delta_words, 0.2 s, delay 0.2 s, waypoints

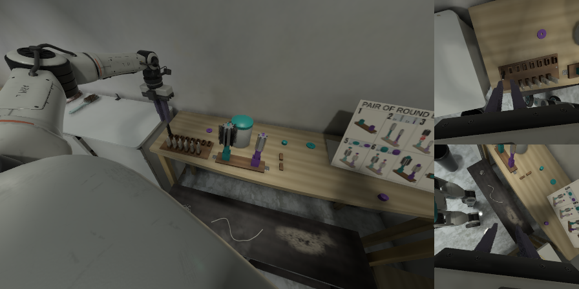R 437 248 52, -16 96 24, 84 0 55, 51. L -251 435 596, 1 100 -1, 94 -1 -34, 20. Base. Head 38 46. Camera 576, 0 72 70, 100 0 0

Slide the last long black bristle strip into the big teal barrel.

R near 1 tipaway 0 L left 8 down 22 away 5 ccw 4 tipleft 1 B500500500 E499500
